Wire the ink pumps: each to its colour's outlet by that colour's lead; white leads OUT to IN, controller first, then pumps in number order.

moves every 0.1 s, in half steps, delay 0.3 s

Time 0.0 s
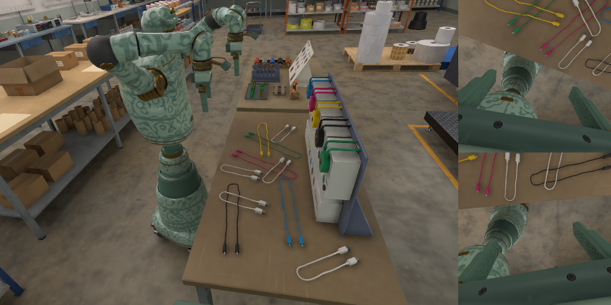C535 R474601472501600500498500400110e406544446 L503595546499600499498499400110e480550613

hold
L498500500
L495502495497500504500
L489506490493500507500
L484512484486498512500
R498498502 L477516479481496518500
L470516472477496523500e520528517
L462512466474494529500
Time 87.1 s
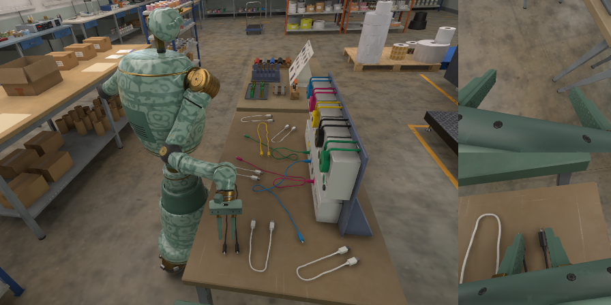C535 R488688387498574433400500503032e432652468 L398657670542574552577500436110e315635606

hold
hold
R498504500
R496508497502502500500
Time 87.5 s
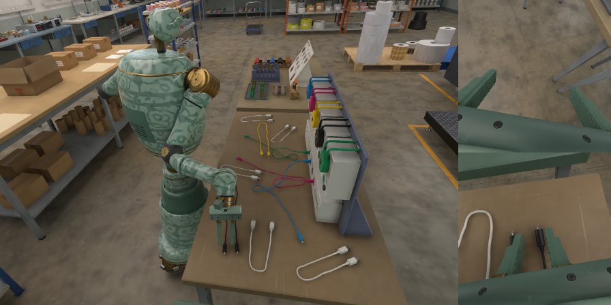C535 R487693386498574433400500503032e433653469 L398657670542574552577500436110e315635606

R495512495502504500500
R495518495
R496520497500502500500
R498518500
R500512500
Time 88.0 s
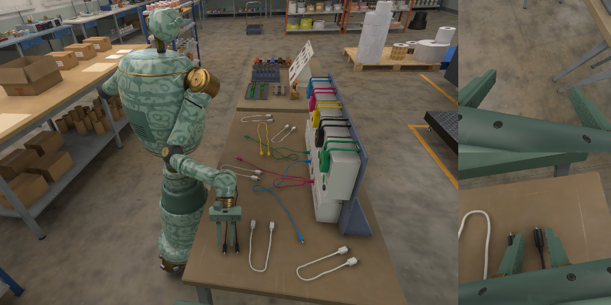C535 R486695386497575434400500505032e433653469 L398657670542574552577500436110e315635606

R500506500
R500502500
hold
R500500500500500500468
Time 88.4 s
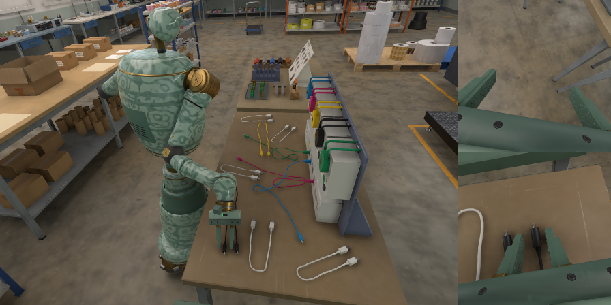C535 R486698386496575434400500506032e434654469 L399657670542574552577500436110e315635606

hold
hold
hold
hold
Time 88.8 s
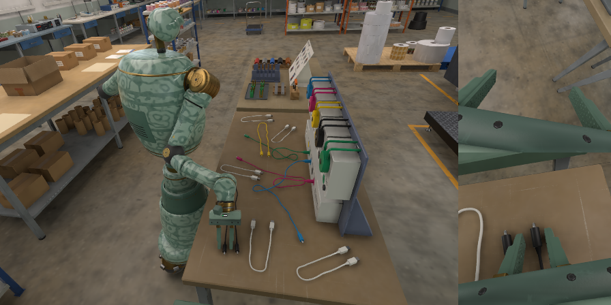C535 R486699386496575434400500506015e434654469 L399657670542574552577500436110e315635606

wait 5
R498494500
R500484500
R500464500
R506448503500498500500
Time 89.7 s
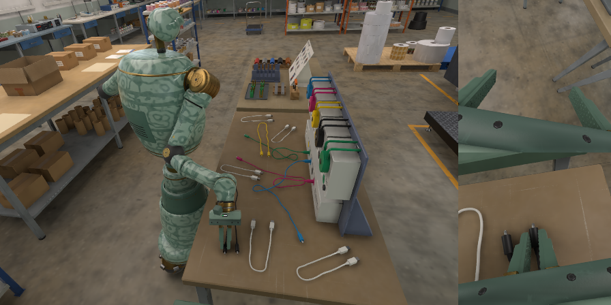C535 R486699386496575434400500506013e434654469 L399657670542574552577500436110e315635606

R522446519500490500500
R541454536500480500500e485486494
R566472560500466500500e475478488
R582486576502458500500e479480489
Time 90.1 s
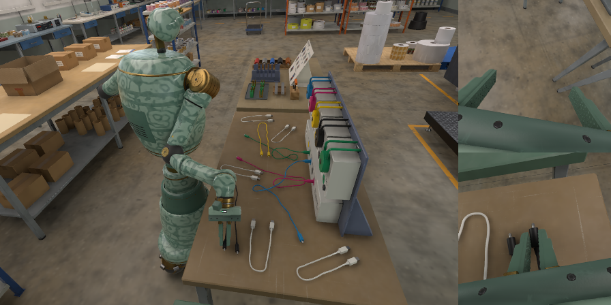C535 R486692386497575434400500505013e433653469 L399657670542574552577500436110e315635606

R591494587502454498500e490492499
R592496592502452498500e500500502
R592496596500452500500e506504499
R591494598500452500500
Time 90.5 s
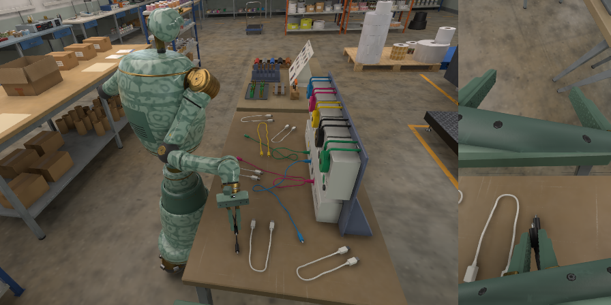C535 R499685397511575434401499483013e429650467 L398657670542574552577500436110e315635606

R589494597502452500500
R587496599502452498500
R583496601502454498500
R582494604500454500500
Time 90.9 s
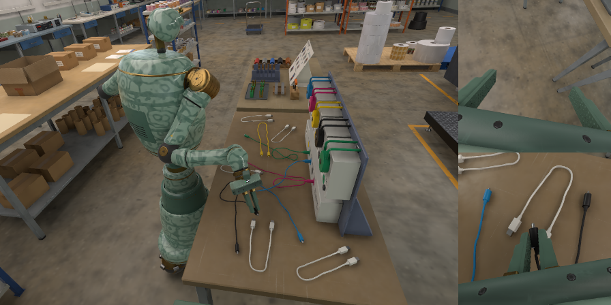C535 R517684417532575441412499452013e431651467 L398657670542574552577500436110e315635606

R578494606500454500500e542508478
R578494606502454500500e546506474
R574496607502454500500e552506477
R572494607502454500500e557510480
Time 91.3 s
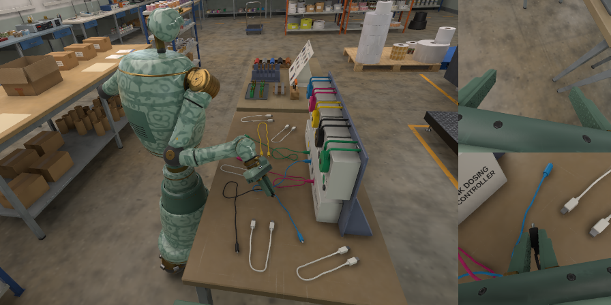C535 R535683438549575455433500426013e437653465 L398657670542574552577500436110e315635606

R570496605502454500500e565510481
R569498597500458500500e571510482
R569506566500470500500
R570512536502482500500
